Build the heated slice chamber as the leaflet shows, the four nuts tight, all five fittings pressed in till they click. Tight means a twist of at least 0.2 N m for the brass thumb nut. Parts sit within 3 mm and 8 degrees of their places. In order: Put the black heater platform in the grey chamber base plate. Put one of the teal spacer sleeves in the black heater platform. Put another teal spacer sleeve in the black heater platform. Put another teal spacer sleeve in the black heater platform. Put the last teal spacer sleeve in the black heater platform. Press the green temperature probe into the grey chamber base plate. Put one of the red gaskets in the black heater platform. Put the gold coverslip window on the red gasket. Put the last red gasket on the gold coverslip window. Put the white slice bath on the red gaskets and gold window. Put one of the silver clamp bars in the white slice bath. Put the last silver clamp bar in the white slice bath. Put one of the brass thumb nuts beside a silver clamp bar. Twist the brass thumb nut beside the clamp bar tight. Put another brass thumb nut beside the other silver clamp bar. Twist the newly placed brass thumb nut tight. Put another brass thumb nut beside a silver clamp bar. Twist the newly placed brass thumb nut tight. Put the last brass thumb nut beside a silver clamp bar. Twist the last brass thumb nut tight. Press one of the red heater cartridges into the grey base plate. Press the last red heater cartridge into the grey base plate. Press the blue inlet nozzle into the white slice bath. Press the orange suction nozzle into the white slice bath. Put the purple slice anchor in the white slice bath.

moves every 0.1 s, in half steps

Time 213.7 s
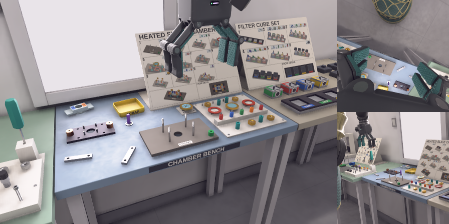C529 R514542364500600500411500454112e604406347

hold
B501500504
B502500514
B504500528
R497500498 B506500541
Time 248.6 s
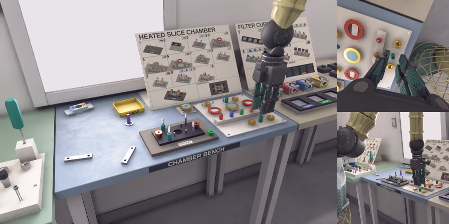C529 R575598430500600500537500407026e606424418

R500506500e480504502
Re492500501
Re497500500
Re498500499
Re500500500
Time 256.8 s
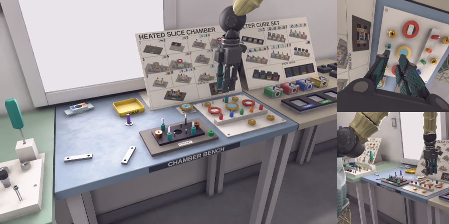C529 R551592463499600500531500405026e618439433

R528528542501502498500
R515532522
R505526509
R500516503
R498506499
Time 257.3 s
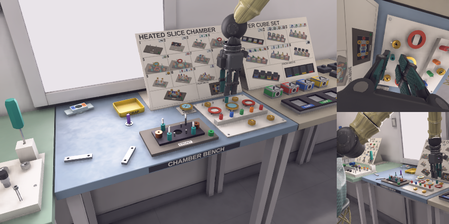C529 R554599468500600500530500405026e618444437

hold
hold
R497516500
R497530500
R499530502
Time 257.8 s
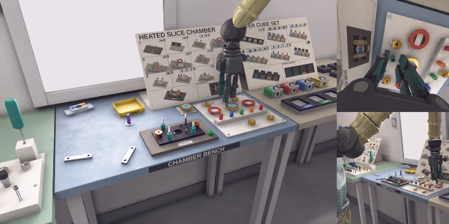C529 R553603468500600500530500405026e615445438

R500520500502500501500
R501508498
hold
hold
R500500497500500500474
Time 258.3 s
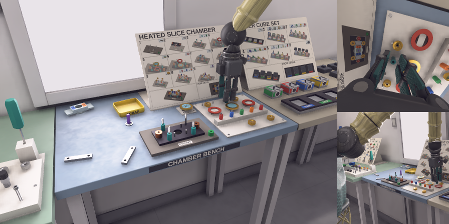C529 R553605468500600501531501405025e614446439

hold
hold
R500500500
hold
hold
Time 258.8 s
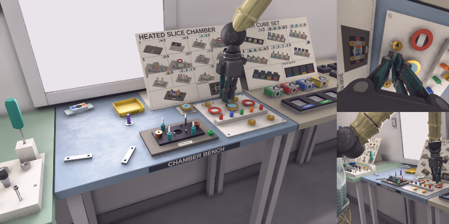C529 R553605468500600501531501405007e613446439

hold
R498476499
R497456495e524478483
R482448478e512472479
R464452459e487468474
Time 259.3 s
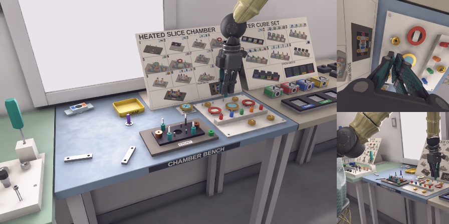C529 R551597465499600501530501405007e616442436

R442462441e458464472
R430470427e441468474
R425476421e434470474
R425476421e435472472
R426478419e438476469
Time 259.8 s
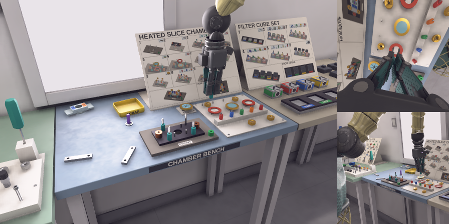C529 R532589446500600501531501405007e600433428

R425476421e439476467
R425478421e439480467
R427478422e442480467
R436486429e444488471
R445496441e449494478
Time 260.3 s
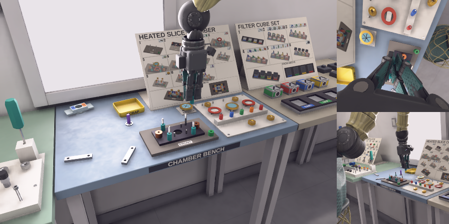C529 R515584427500600501531501405007e582427418

R463512460
R479524478
R492524491
R500516497
R501506498
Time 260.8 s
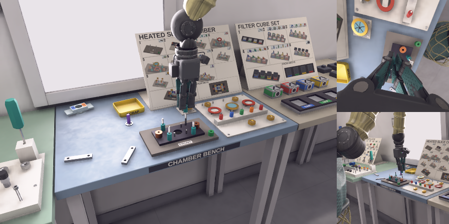C529 R510589421500600500531500405007e573429416

hold
R500500500
hold
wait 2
R501502498
R501506498
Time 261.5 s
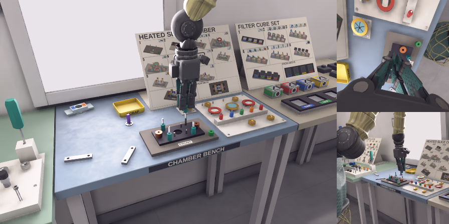C529 R510590421500600500531501405007e573429416

R500510500
R500510500
R500510500
R501510498
hold
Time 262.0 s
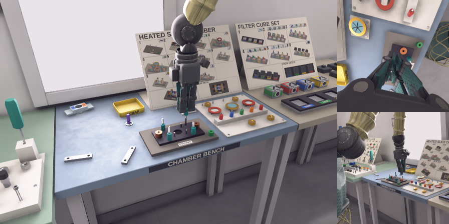C529 R510592421500600500531500405007e570430416

R498502499
hold
hold
R500518500
R500536500
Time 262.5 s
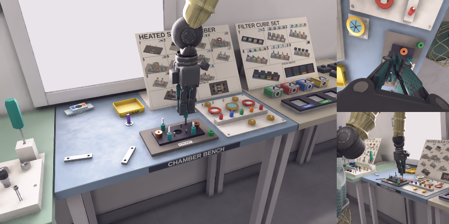C529 R510594421500600500531500405007e569431416

R500540500
R500530500
R500518500
R500510500500502500512
hold
